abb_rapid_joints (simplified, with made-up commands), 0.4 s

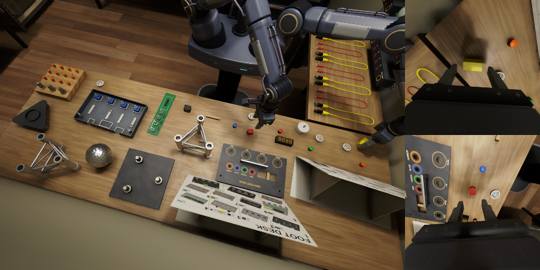R joints -51 70 -14 73 -2 52 118, 430 170 127, 0 -1 -100, -95 -32 0, 43. L joints 61 55 1 52 -13 56 -4, 341 710 50, 0 0 -100, 78 -63 0, 73. Torso joints 579. Base. Camera 870 17 858, -39 -7 -92, -25 97 3
T_ROB_R: MoveAbsJ [-51.4,69.9,-13.6,73.1,-1.8,52.0,117.8], v10, fine, tool0;
T_ROB_R: g_MoveTo 42.8;
T_ROB_L: MoveAbsJ [61.2,54.8,0.9,52.2,-12.6,55.9,-4.1], v10, fine, tool0;
T_ROB_L: g_MoveTo 72.8;
Set_torso [579.0];
Set_base [0.0,0.0,0.0];

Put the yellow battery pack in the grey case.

T_ROB_R: MoveAbsJ [-49.4,78.9,-13.6,71.7,-1.2,44.1,117.6], v200, fine, tool0;
T_ROB_L: MoveAbsJ [61.5,58.0,0.5,50.8,-12.4,54.0,-3.5], v80, fine, tool0;
Set_base [-0.1,0.1,0.0];
